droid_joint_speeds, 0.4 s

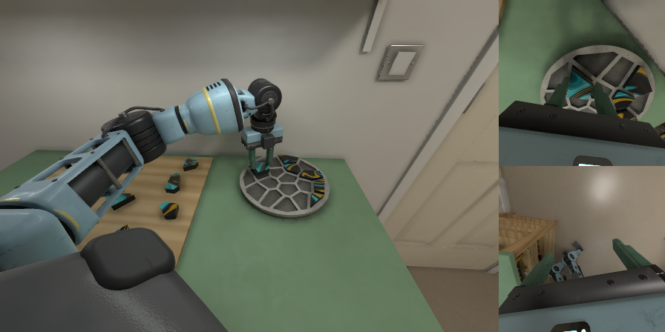R joints 72 115 -31 129 -68 87 -126, 307 -459 142, 0 0 -100, -50 -87 0, 110. L joints 115 46 -73 79 -97 100 95, 598 340 59, -1 0 -100, 89 -45 -1, 45. Torso joints 330. Base. Head 40 38. Camera 205 56 423, 60 51 -61, 64 -77 0

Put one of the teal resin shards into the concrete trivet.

[0.00, 0.00, 0.00, 0.00, 0.00, 0.00, 0.00, 0.00, -0.02, 0.00, 0.00, 0.00, -0.01, -0.02, 0.00, 0.67, 0.000, 0.000, 0.000, 0.000, 0.00, 0.00]
